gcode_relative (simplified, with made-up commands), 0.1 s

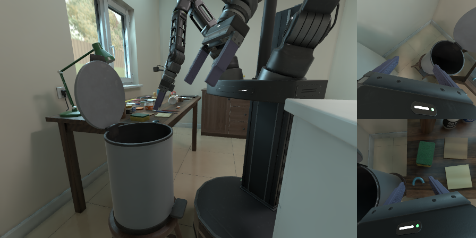R 415 -279 842, 33 -21 -92, -54 -84 0, 76. L 489 178 983, 52 -9 -85, -17 -99 0, 110. Camera 741 513 987, -48 -84 -25, -87 50 0

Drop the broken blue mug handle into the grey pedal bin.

T1 G91 G1 X0.8 Y0.2 Z-10.6
